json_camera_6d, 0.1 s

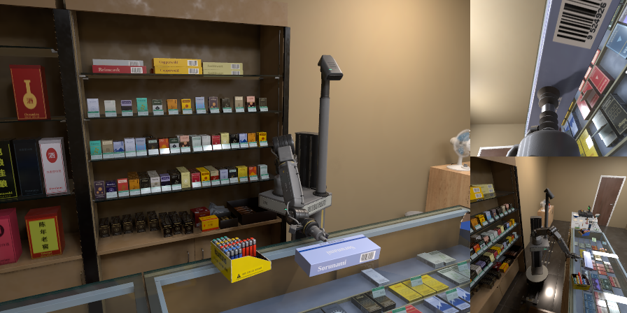R 332 308 1068, 41 33 -85, -44 89 13, 0. Base. Camera 1555, -1 -98 -19
{"arm": {"position": [0.332, 0.308, 1.068], "rotation": [-0.800, -0.316, -0.511, -0.435, 0.891, 0.131], "gripper": 0.000}, "base": [0.000, 0.000, 0.000]}

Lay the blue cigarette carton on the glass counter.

{"arm": {"position": [0.332, 0.314, 1.066], "rotation": [-0.799, -0.313, -0.514, -0.435, 0.890, 0.135], "gripper": 0.000}, "base": [0.000, 0.000, 0.000]}
